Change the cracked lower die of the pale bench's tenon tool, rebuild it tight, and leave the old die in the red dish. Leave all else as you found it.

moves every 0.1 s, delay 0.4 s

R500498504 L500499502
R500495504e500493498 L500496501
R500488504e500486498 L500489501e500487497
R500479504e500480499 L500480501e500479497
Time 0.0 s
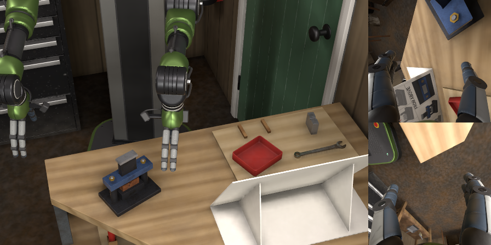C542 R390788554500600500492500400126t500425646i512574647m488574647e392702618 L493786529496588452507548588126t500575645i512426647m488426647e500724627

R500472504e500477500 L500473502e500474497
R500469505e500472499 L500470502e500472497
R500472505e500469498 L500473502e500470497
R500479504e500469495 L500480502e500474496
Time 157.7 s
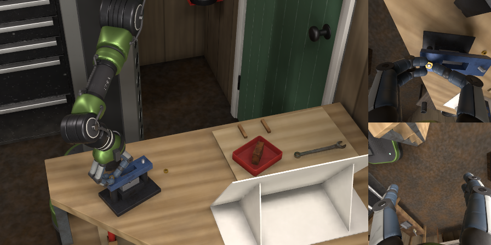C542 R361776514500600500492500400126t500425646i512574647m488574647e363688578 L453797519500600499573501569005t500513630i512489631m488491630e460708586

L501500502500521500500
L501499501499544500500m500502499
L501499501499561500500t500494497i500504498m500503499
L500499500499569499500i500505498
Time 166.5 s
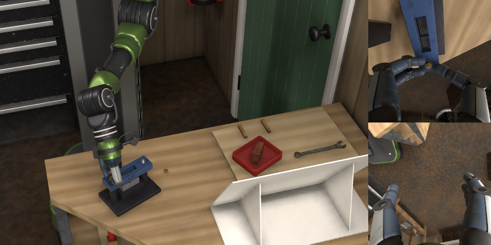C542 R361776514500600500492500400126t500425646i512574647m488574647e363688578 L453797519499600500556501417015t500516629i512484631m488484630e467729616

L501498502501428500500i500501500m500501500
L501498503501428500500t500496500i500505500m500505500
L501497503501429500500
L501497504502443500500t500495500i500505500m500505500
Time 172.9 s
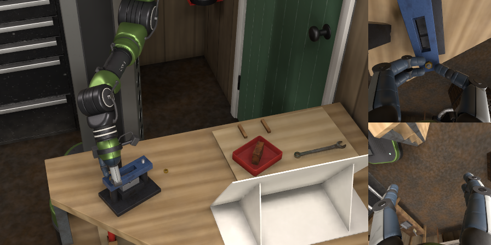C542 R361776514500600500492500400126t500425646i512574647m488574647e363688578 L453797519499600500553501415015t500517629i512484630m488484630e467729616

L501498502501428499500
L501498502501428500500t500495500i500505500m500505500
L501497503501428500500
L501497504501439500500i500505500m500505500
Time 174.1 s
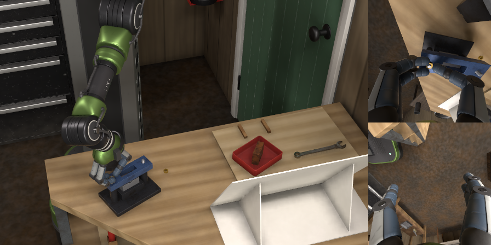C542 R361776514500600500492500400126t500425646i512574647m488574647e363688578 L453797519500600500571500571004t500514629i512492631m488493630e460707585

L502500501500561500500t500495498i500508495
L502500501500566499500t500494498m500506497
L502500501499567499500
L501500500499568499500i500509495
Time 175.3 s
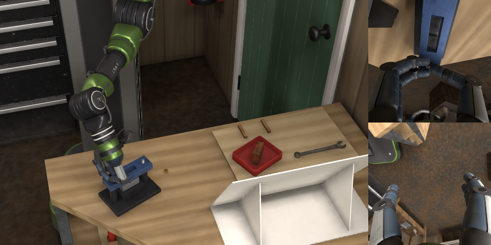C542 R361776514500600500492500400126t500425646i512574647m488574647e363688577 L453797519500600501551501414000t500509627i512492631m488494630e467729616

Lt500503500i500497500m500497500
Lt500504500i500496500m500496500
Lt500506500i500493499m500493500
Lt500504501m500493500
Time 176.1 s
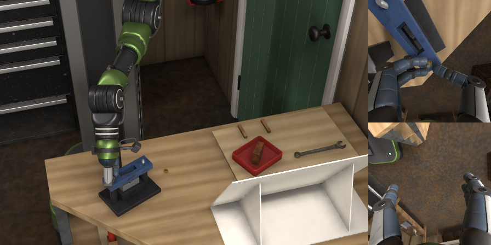C542 R361776514500600500492500400126t500425646i512574647m488574647e363688578 L453796518500600500502500400011t500515627i512485631m488488630e471731621

L501499501500456500500
L500499501499449500500
L501499500499446500500
L500499500499445500500
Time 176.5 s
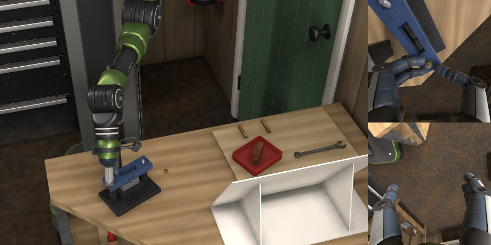C542 R361776514500600500492500400126t500425646i512574647m488574647e363688578 L453797519500600500515500401015t500516629i512484631m488485631e470731620

L501498500500445500500
L500498501500446499500t500499501i500502500m500502500
L501498501500459499500t500496501i500505500m500505500
L501498502500476499500t500495500i500505500m500505500
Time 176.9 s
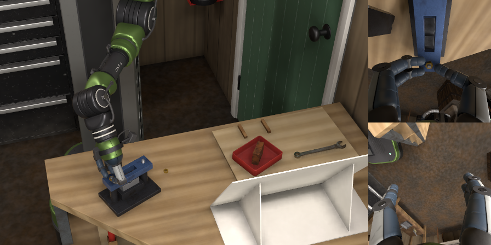C542 R361776514500600500492500400126t500425646i512574647m488574647e363688578 L453797519499600500569500428015t500516629i512484631m488484631e466728614

Lt500495500i500505500m500505500
Lt500495500i500505500m500505500
L500500501t500495500i500505500m500505500
L500502501t500495500i500505500m500501500
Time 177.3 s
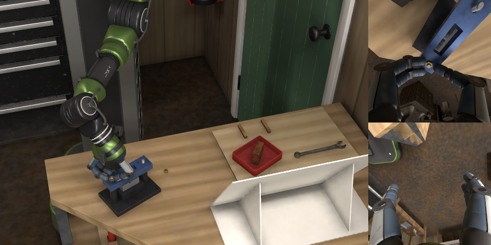C542 R361776514500600500492500400126t500425646i512574647m488574647e363688578 L453796519500600499595500470008t500513630i512488631m488488631e463723606

Lt500497498i500502499m500503498
L501503501t500497497i500502497
Lt500495497i500504497m500505497
Li500505498m500506498
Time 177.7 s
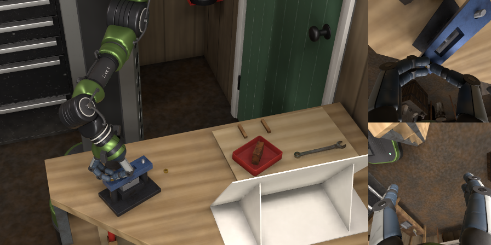C542 R361776514500600500492500400126t500425646i512574647m488574647e363688578 L453796519500600499596499473000t500508630i512492631m488491632e462723605

hold
L500503501t500495497i500506497m500507497
L500503501500506500500t500494497
L500503501500516500500m500507496
L501503501500524500500t500493496i500507496
L501503501500528500500
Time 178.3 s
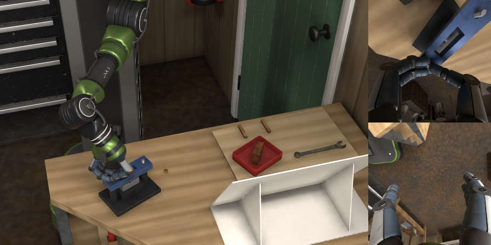C542 R361776515500600500492500400126t500425646i512574647m488574647e363688577 L453796519500600499596499473000t500507629i512492631m488491631e462723605

L500503501500529500500t500492496i500508496m500508496
L500503501500529500500t500491495m500509495
L500503501500529500500
L500503501500529500500
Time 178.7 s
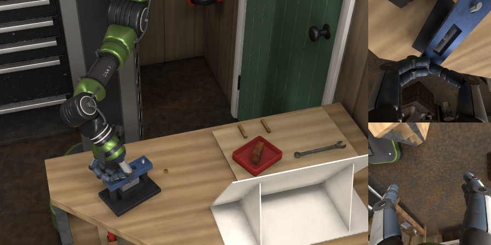C542 R361776515500600500492500400126t500425646i512574647m488574647e363688577 L453796519500600499590499456000t500508628i512492631m488491631e464725609

L500503501500530500500t500490494i500509495m500510495
L500503501500530500500
L500503501500529500500t500489493i500510494m500511494
L500503501500529500500
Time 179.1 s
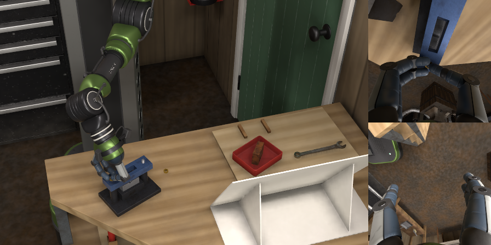C542 R361776515500600500492500400126t500425646i512574647m488574647e363688577 L453796519500600499570499429000t500507628i512492631m488491631e466728614

L500503501500523500500t500488492i500511493m500511493
hold
hold
Lt500487491i500512493m500513493
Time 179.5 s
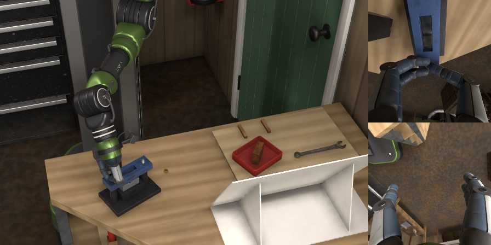C542 R361776515500600500492500400126t500425646i512574647m488574647e363688577 L453796518500600500543500410000t500507628i512492631m488492631e468730618

hold
Lt500486490i500513492m500513492
L500500501500500500500
Lt500485489m500514491
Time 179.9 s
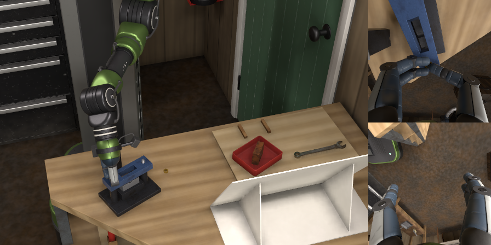C542 R361776515500600500492500400126t500425646i512574647m488574647e363688577 L453797518500600500528499404000t500507628i512492631m488492631e469730619

hold
Lt500484488i500514491m500515491
L500499501500500500500
hold
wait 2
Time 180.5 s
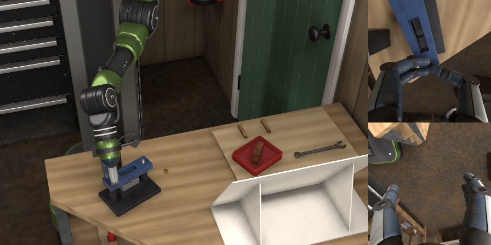C542 R361776514500600500492500400126t500425646i512574647m488574647e363688577 L453796518500600500529500404000t500507628i512492631m488492631e469730619

L500501501499501500500t500485490i500513492m500513492
L500502501499502500500t500494496i500506497m500506497
L500500501t500501500i500499500m500499500
L500495501t500502500i500498500m500498500
L500489501t500504500i500496500m500496500
L502482502500499500500t500501500i500499500m500499500
L509478508501490501500t500507501i500493500m500494500
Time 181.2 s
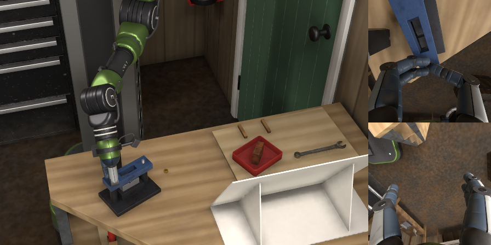C542 R361776514500600500492500400126t500425646i512574647m488574647e363688578 L453796518500600499528499404000t500508628i512492631m488492631e469730620

L517478516501479502500t500508501i500493500m500493500
L524484522502470503500
L528491524502466503500
L530497524502464503500m500499499
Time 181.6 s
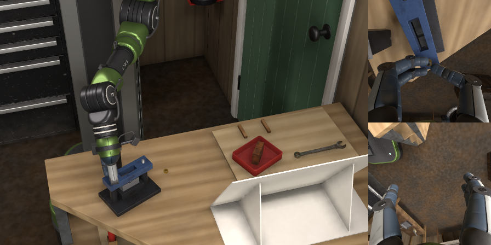C542 R361776514500600500492500400126t500425646i512574647m488574647e363688577 L453793519500600499528499404004t500510628i512490631m488489631e469731621

L531500525502463503500
L531502526502462503500
L530502525502463503500
L530505526502463503500
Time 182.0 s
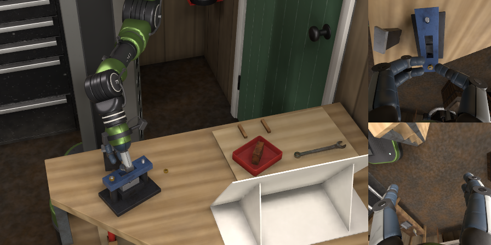C542 R361776514500600500492500400126t500425646i512574647m488574647e363688578 L461788525497600500558502419018t500518629i512483631m488483631e472732625

L530507526503463503500
L530513526503463503500
L530519526503463503500
L529530525502464503500
